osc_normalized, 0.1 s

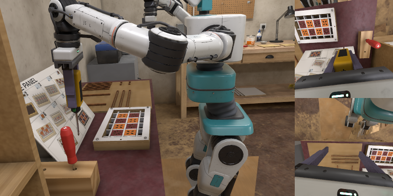R 310 -208 282, 0 0 -100, 0 100 0, 128. L 497 386 217, 9 -3 -100, -16 99 -5, 42. Base. Camera 189 989 450, 13 -93 -35, -99 -12 -5

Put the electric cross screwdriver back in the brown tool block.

[0.000, 0.000, 0.000, 0.000, 0.000, 0.000, -1.00, 0.041, 0.127, 0.052, 0.020, -0.016, -0.013, 0.50, 0.000, 0.000, 0.000]
